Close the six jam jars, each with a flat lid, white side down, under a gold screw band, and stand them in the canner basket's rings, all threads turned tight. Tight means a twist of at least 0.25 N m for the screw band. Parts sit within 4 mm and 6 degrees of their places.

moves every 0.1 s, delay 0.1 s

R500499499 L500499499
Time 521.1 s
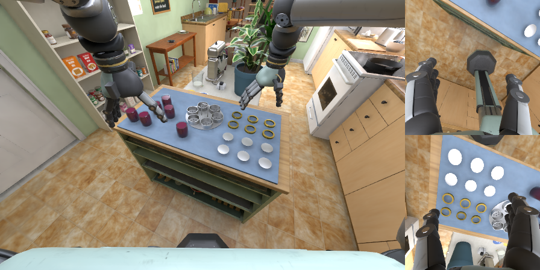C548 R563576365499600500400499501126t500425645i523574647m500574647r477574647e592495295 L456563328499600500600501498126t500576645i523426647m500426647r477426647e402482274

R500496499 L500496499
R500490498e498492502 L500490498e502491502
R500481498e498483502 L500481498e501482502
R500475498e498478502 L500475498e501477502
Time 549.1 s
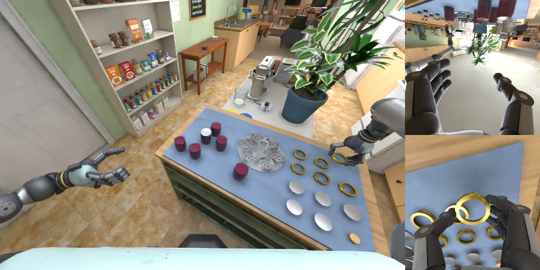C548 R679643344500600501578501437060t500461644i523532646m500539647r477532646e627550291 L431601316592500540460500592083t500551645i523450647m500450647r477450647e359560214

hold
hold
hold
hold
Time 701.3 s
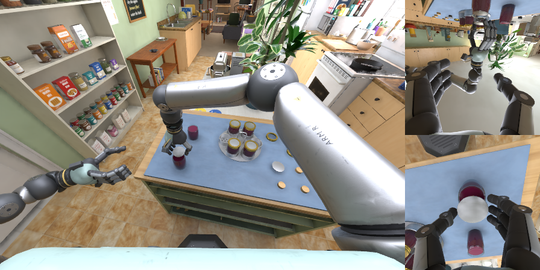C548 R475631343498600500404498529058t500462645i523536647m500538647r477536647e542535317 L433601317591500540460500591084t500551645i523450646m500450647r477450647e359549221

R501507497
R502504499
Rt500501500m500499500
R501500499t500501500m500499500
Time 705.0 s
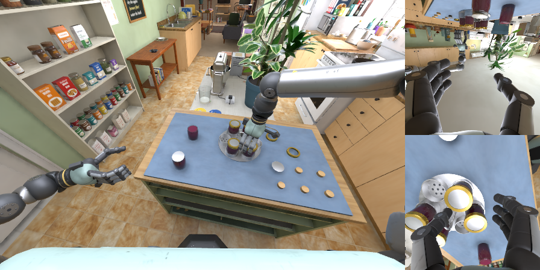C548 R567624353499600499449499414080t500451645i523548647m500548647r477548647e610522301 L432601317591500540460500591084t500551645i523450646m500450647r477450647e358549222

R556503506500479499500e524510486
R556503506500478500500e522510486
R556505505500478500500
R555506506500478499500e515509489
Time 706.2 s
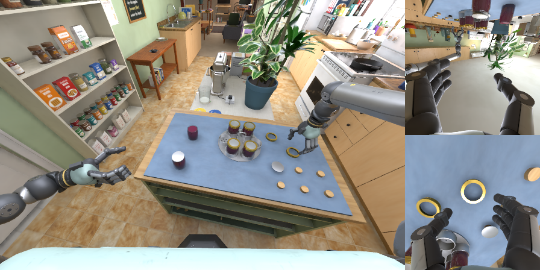C548 R632640361500600499537499407080t500451645i523548647m500548647r477548647e625540292 L432602317591500541459500591084t500551645i523450646m500450647r477450647e358549222

R507514500501493500500e498512503
R502508499500496499500e499510503
hold
R500500499500500500500
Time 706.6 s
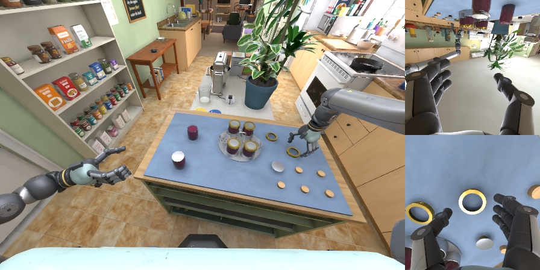C548 R634644361501600500544499410080t500451645i523548647m500548647r477548647e625544293 L432601317591500541459500591084t500551645i523450646m500450647r477450647e358549222

hold
hold
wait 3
R499499499
hold
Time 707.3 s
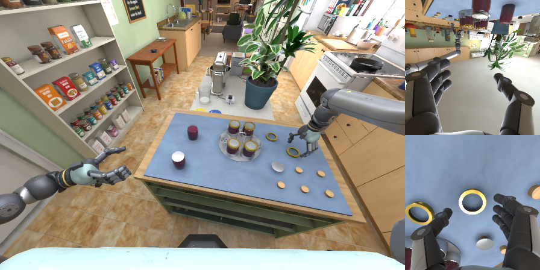C548 R634644361500600500544500410080t500451645i523548647m500548647r477548647e625544293 L432601317591500540460500591084t500551645i523450646m500450647r477450647e358549222

hold
hold
R499504499
R498510498t500502500i500499500m500499500r500498500
R499517498t500505500i500495500m500495500r500495500
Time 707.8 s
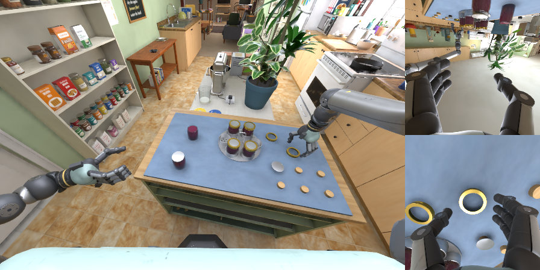C548 R634646361500600500544499410080t500451645i523548647m500548647r477548647e625545293 L432601317591500540460500591084t500551645i523450646m500450647r477450647e358549222

R500521499501500500500t500509500i500492500m500492500r500492500
R500517499t500511500i500490500m500489500r500489500
R500510499t500509500i500489500m500488500r500488500
R500504499t500509500i500490500m500489500r500490500
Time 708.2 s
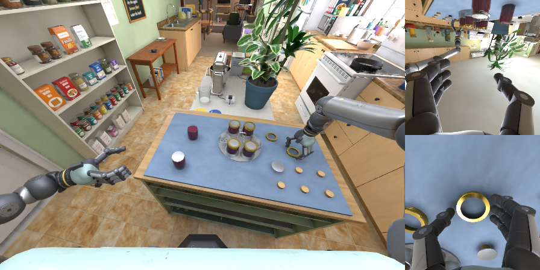C548 R633653361500600500544500410064t500459645i523539647m500540647r477539647e624549294 L432601317591500540460500591084t500551645i523450646m500450647r477450647e358549222

Rt500498500i500495500m500501500r500495500
Rt500501500i500500499m500499500r500500499
Rt500512498i500496499m500494499r500496499
Rt500523495i500491498m500488498r500491498
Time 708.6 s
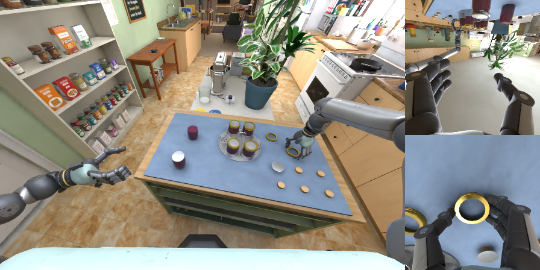C548 R633654361500600500544500410064t500458645i523534647m500540647r477533646e624549294 L432602317591500540460500591084t500551645i523450646m500450647r477450647e358549222

Rt500530493i500487498m500484498r500487498
R500498499t500528493i500487497m500483497
R500492498500497500500t500528493i500486497m500482497r500486497
R498484498500494500500
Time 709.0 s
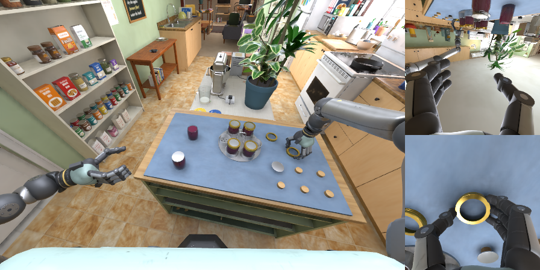C548 R633653361501600500544500410060t500461644i523533646m500539647r477532646e624548294 L432601317591500540460500591084t500551645i523450646m500450647r477450647e358549222

R493473498500490500500
R487464497500486501500
R476461496500482501500
R465465495500481500500
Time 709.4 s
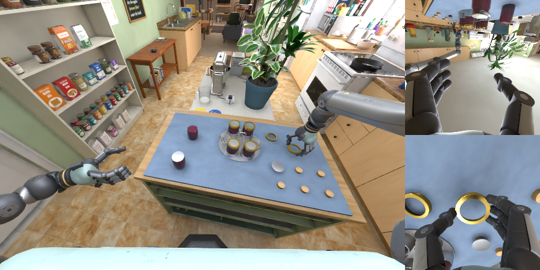C548 R629641361500600501559501419060t500461644i523533646m500539647r477532646e627540291 L432601317591500540460500591084t500551645i523450646m500450647r477450647e358549222

R456472494500480500500
R450477493499479500500
R447483492499479500500
R447487492500479500500
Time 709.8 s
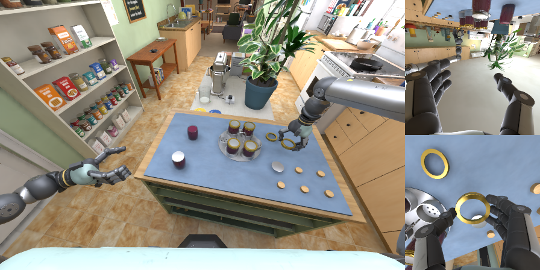C548 R610630358501600500581500441060t500461644i523533646m500539647r477532646e626534291 L432601317591500540460500591084t500551645i523450646m500450647r477450647e358549222

R446490492500479501500e486488511
R446493492499479501500
R445495492499479500500
R445497492500479500500
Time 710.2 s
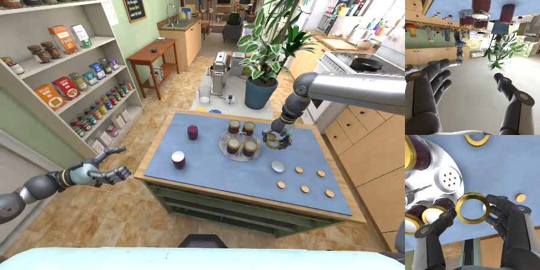C548 R586626355501600500595500469060t500461644i523533646m500539647r477532646e619529296 L432601317591500540460500591084t500551645i523450646m500450647r477450647e358549222

R445498492500479501500
R445498492500479501500
R445498492500479501500
R446497492500480500500
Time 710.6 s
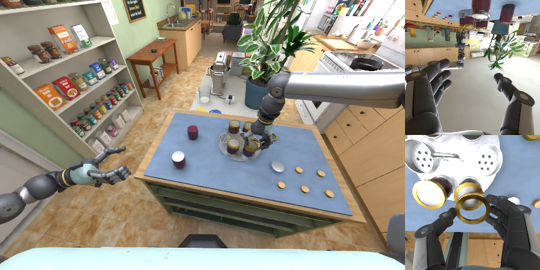C548 R562625353500600501600500501060t500461644i523533646m500539647r477532646e609527304 L432601317591500540460500591084t500551645i523450646m500450647r477450647e358549222

R446497492500480500500e463494519
R445497492500479501500e459493518
R445498492500479501500
R446498492500479501500
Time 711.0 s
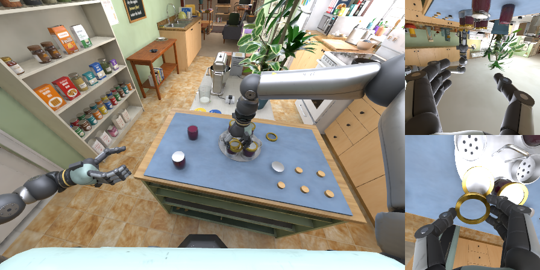C548 R538625350500600500595499531060t500461644i523533646m500539647r477532646e593525311 L432601317591500541459500591084t500551645i523450646m500450647r477450647e358549222

R446498492500479500500
R446498492500479500500
R445498492500479501500
R445498492500479501500
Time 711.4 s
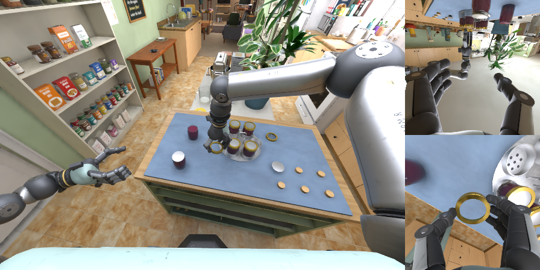C548 R514624347501600500580499559060t500461644i523533646m500539647r477532646e573524316 L432601317591500540460500591084t500551645i523450646m500450647r477450647e359549222

R447499491500479500500
R447500491500479500500
R448501492500480501500
R451501493500481501500
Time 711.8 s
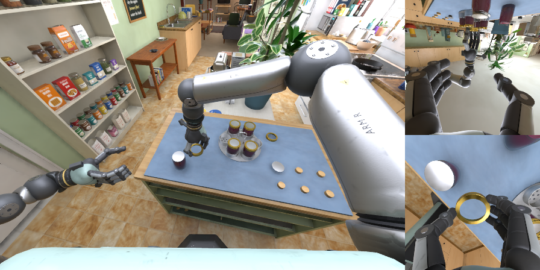C548 R488624343500600500555500584060t500461644i523533646m500539647r477532646e552524316 L433601317591500540460500591084t500551645i523450646m500450647r477450647e359549222

R461502494501485500500
R474503495501489500500
R486504497500494501500
R494503498500497501500
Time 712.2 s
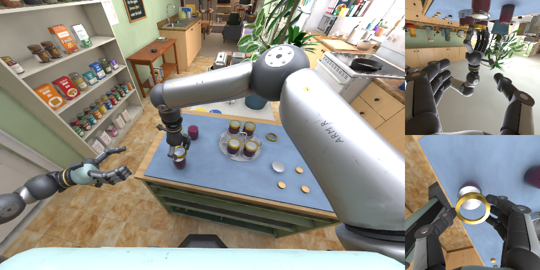C548 R475626342501600500540499592060t500461644i523533646m500539647r477532646e539526314 L433601317591500540460500591084t500551645i523450646m500450647r477450647e359549222

hold
R501500499
hold
hold
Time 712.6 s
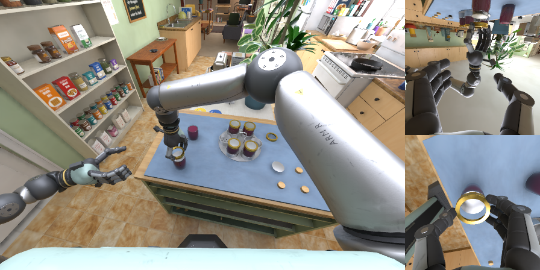C548 R474627342500600500539500592060t500461644i523533646m500539647r477532646e538526314 L433601317591500540460500591084t500551645i523450646m500450647r477450647e359549222

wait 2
R502499499
hold
R502499499
hold
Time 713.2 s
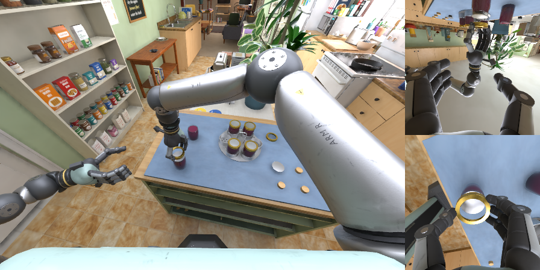C548 R474627342500600500539500592060t500461644i523533646m500539647r477532646e539526314 L433601317591500540460500591084t500551645i523450646m500450647r477450647e359549222

hold
R502503498
R502508497
R502513498
R501515499
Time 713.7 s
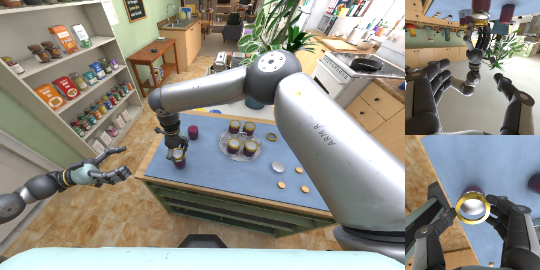C548 R475630342500600500539500592060t500461644i523533646m500539647r477532646e539528315 L433601317591500540460500591084t500551645i523450646m500450647r477450647e359549222

R501513499
R501508499500501500500t500526494i500487498m500483497r500487498
R501503499500511500500t500523495i500489498m500484497r500489498
R501502499500523500500t500520496i500491499m500486498r500490499
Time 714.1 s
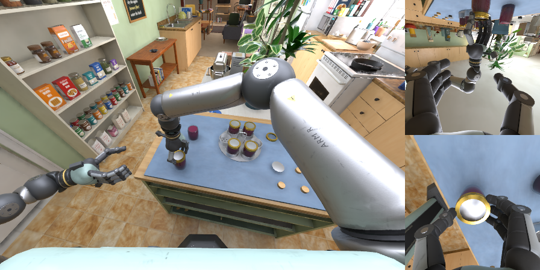C548 R474634342500600500544500590060t500461644i523533646m500539646r477532646e538531315 L433601317591500540460500591084t500551645i523450646m500450647r477450647e359549222

R501502499500538500500t500519497i500492499m500487498r500491499
R501502499500549500500t500517497r500492499
R501502499500554500500i500492499m500488498
R501502499501554501500i500493500e501512502
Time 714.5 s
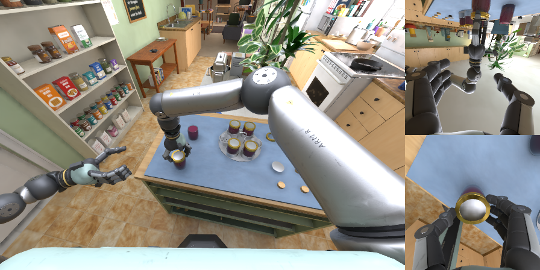C548 R474634342501600500590499544061t500461645i523533646m500539646r477532646e539536317 L433601317591500540460500591084t500551645i523450646m500450647r477450647e359549222

R502502499501554501500t500516498e500507501
R502502499500555500500m500488499e496502499
R502503500500556500500e496502499
R502503500500554501500e498504500
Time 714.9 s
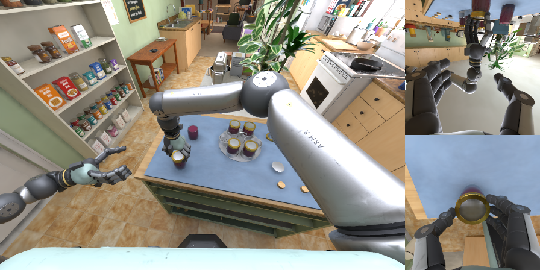C548 R474634342501600500590500457061t500460645i523533647m500539646r477532646e539537317 L433601317591500540460500591084t500551645i523450646m500450647r477450647e359549222

R502502499501554501500e498503500
R502503500501556500500e499503500
R502503500500555500500e496502499
R502502500500555501500e499502500
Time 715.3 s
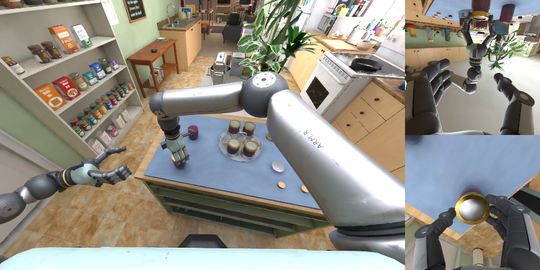C548 R474634342501600500540500409061t500460645i523533647m500539646r477532646e539537317 L433601317591500540460500591084t500551645i523450646m500450647r477450647e359549222

R503503499501555500500e501505501
R503503499501555500500e499503500
R503503499501555500500e499503500
R503503499501555500500t500512498i500495499m500492499r500495499e499503500
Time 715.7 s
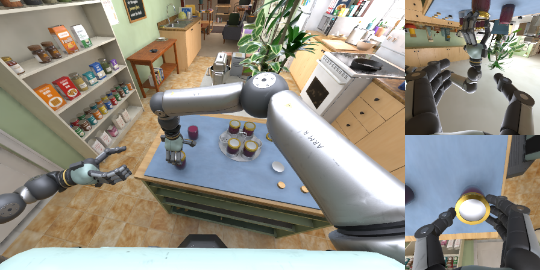C548 R474634342500600500453500412061t500460645i523533647m500539646r477532646e539538317 L433601317591500540460500591084t500551645i523450646m500450647r477450647e359550222

R503503499500555500500t500504500i500498500m500497500r500498500e499502500
R503503499500555500500t500499500i500500501m500500501r500500501e499503500
R503503498501555500500t500501500i500500501m500499500r500499500e500501500
R503502498501555500500t500501500i500499500m500499500r500499500e497500499
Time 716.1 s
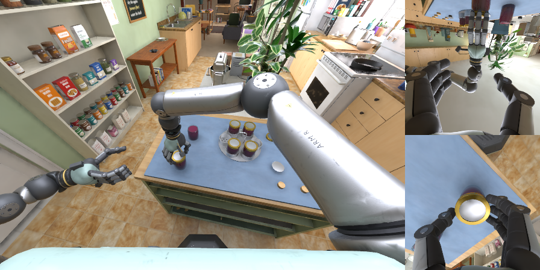C548 R475635342500600500407500464064t500459645i523534647m500540647r477533647e540538317 L433601317591500540460500591084t500551645i523450646m500450647r477450647e359549222

R503501499501554500500m500499500r500499500e499502500
R502501498501554500500t500505500i500496499m500498500r500497500e498503500
R502502498500555500500t500508499i500495499m500496500r500495499e498504500
R502502498500554500500e496502499
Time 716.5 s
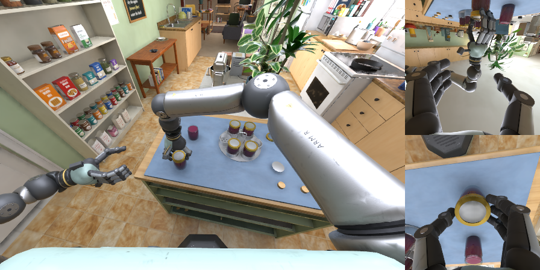C548 R475636342500600500409500542063t500460645i523533647m500540647r477534647e540539317 L433601317591500540460500591084t500551645i523450646m500450647r477450647e359549222

R501502498500555500500
R501503498501552500500t500509499i500494499m500494499r500494499e498506500
R502503498500541500500t500518497i500490498m500490499r500489498
R502504498500527500500t500527494i500485497m500485498r500485497
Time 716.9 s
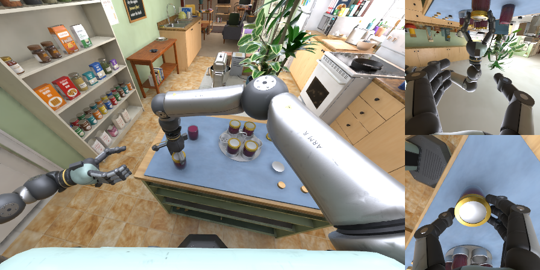C548 R475636342500600500461500592062t500461645i523533647m500540646r477533646e540540317 L433601317591500540460500591084t500551645i523450646m500450647r477450647e359549222

R502504498500514500500t500527493r500484497
Rt500528493i500484497m500484498r500484497
hold
hold
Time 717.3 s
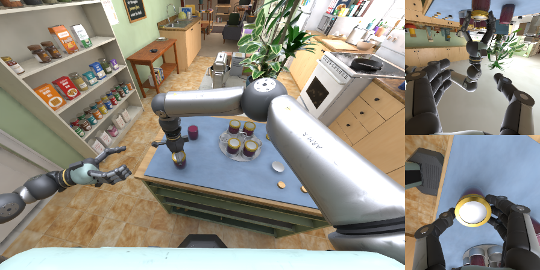C548 R475636342500600501473500596060t500462644i523532646m500540646r477532646e540541318 L433601317591500540460500591084t500551645i523450646m500450647r477450647e359549222

R501497498500489500500e498494499
R502489498500478500500
R502479499500466500500
R505470500499456500500e500469495
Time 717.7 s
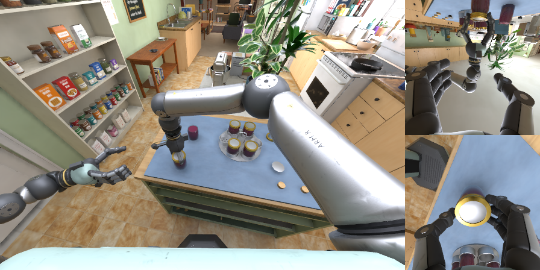C548 R475632341500600500446500584060t500461644i523532647m500540646r477532646e541537316 L433601317591500540460500591084t500551645i523450646m500450647r477450647e359549221

R509468500499452500500
R512468501500451500500
R515470503500451500500
R516472504500452500500e508470492 L502499500
